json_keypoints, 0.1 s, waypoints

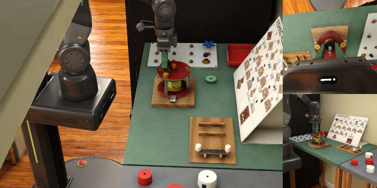R 392 65 134, 1 0 -100, -17 99 -1, 33. Base. Camera 729 -1367 1041, -24 78 -58, 96 26 -4
{"arm": {"points": [391.2, 66.0, 253.7, 396.3, 39.6, 133.8, 387.4, 91.4, 133.5]}, "base": [0.0, 0.0, 0.000]}

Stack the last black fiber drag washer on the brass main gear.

{"arm": {"points": [391.0, 65.9, 253.9, 396.8, 36.0, 134.1, 386.7, 94.8, 133.8]}, "base": [0.5, -0.2, 0.000]}
